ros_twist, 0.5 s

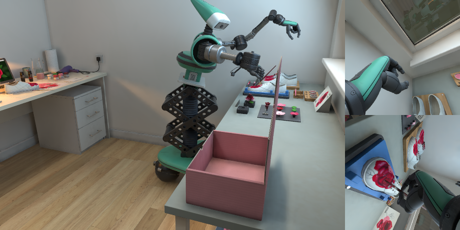R 468 -61 99, 70 -49 -52, 46 86 -20, 0, tips 18 35 107, 19 53 108, 7 44 66, -10 42 59, -22 41 54. L 699 126 365, 35 0 -94, -94 1 -35, 13, tips 15 -27 124, 15 -67 125, 6 -43 74, -10 -40 66, -21 -39 60. Base. Camera 51 -1978 519, -10 94 -34, 99 10 -2

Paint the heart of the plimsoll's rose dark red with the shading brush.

right_twist: {linear: {x: 0.003, y: -0.007, z: 0.000}, angular: {x: -0.08, y: 0.04, z: -0.14}}
right_gripper: {position: 0.000}
right_thumb: {thumb_x: 0.000, thumb_y: 0.000, thumb_z: 0.000}
right_index: {index_x: 0.000, index_y: 0.000, index_z: 0.000}
right_middle: {middle_x: 0.000, middle_y: 0.000, middle_z: 0.003}
right_ring: {ring_x: 0.000, ring_y: 0.000, ring_z: 0.000}
right_little: {little_x: 0.000, little_y: 0.000, little_z: 0.000}
left_twist: {linear: {x: 0.000, y: 0.000, z: 0.000}, angular: {x: 0.00, y: 0.00, z: 0.00}}
left_gripper: {position: 0.014}
left_thumb: {thumb_x: 0.000, thumb_y: 0.000, thumb_z: 0.000}
left_index: {index_x: 0.000, index_y: 0.000, index_z: 0.000}
left_middle: {middle_x: 0.000, middle_y: 0.000, middle_z: 0.000}
left_ring: {ring_x: 0.000, ring_y: 0.000, ring_z: 0.000}
left_little: {little_x: 0.000, little_y: 0.000, little_z: 0.000}
cmd_vel: {linear: {x: 0.000, y: 0.000}, angular: {z: 0.000}}
